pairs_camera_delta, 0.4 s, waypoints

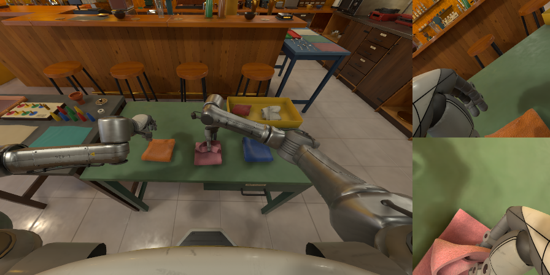R 14 54 707, -2 99 13, 2 -13 99, 4, tips 16 35 136, 25 53 135, 6 56 134, -11 51 131. L -254 -19 642, 1 49 87, -1 87 -49, 42, tips 14 -22 134, 25 -79 135, 7 -80 135, -11 -80 131. Base. Head 0 50. Camera 1414, 0 -64 -77

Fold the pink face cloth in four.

R: position x=+2 y=+0 z=+2 rotation rx=+1.0 ry=-0.3 rz=-0.4 grip=-4 thumb thumb_x=+3 thumb_y=+25 thumb_z=-8 index index_x=-3 index_y=-10 index_z=-4 middle middle_x=+0 middle_y=-5 middle_z=-2 ring ring_x=+0 ring_y=+1 ring_z=+0 | L: position x=+0 y=+0 z=+0 grip=+1 thumb thumb_x=+0 thumb_y=+0 thumb_z=+0 index index_x=+0 index_y=-1 index_z=+0 middle middle_x=+0 middle_y=+1 middle_z=+0 | base forward=+0 left=+0 turn_left=+0.0
